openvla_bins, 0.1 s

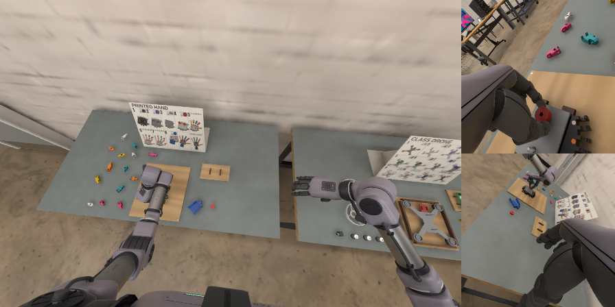R 318 172 628, 0 39 92, -96 -26 11, 96, tips 15 -12 123, 26 105 124, 5 106 125, -16 106 122, -40 102 103. L -456 230 872, 0 39 92, 71 -64 27, 9, tips 15 -29 124, 22 -62 125, 5 -43 71, -11 -40 63, -27 -38 56. Base. Camera 944, 0 -39 -92

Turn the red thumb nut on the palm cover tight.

128 128 128 128 128 128 255 128 128 128 128 128 128 128 128 128 128 128 128 128 128 128 128 128 128 128 134 143 0 128 128 128 128 128 128 128 128 128 128 128 128 128 128 128 128 128 128
